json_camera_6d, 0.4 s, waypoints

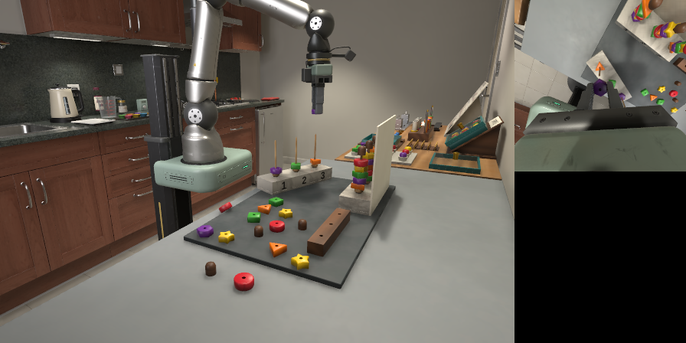R 173 -180 936, 2 96 28, 10 28 -96, 24. Base. Camera 314, -2 -96 -28
{"arm": {"position": [0.173, -0.180, 0.936], "rotation": [0.995, -0.045, 0.086, 0.095, 0.275, -0.957], "gripper": 0.024}, "base": [0.000, 0.000, 0.000]}

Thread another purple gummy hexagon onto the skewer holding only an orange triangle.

{"arm": {"position": [0.172, -0.135, 0.952], "rotation": [0.995, -0.045, 0.086, 0.095, 0.276, -0.956], "gripper": 0.023}, "base": [0.000, 0.000, 0.000]}
